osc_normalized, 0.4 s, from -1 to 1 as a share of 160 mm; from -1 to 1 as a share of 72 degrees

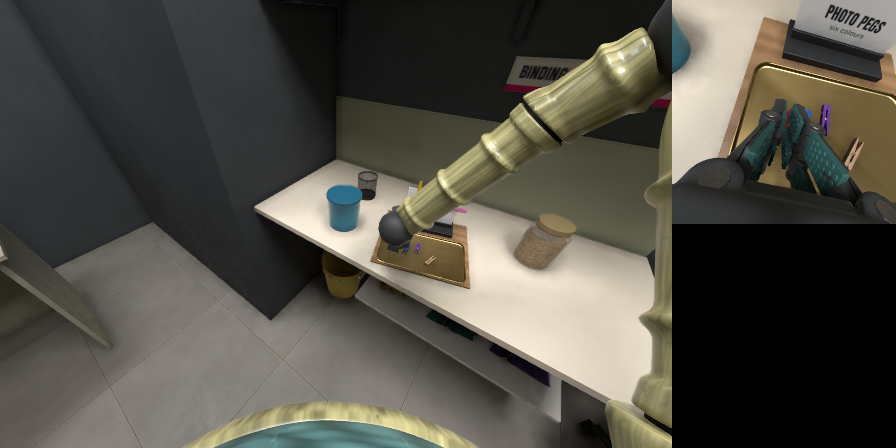R 734 -158 68, 63 -22 -75, -34 -94 -2, 7. Camera 134 6 623, 77 6 -64, 8 -100 0

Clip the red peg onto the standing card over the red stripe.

[0.395, 0.001, 0.192, 0.052, 0.072, -0.392, 1.00]
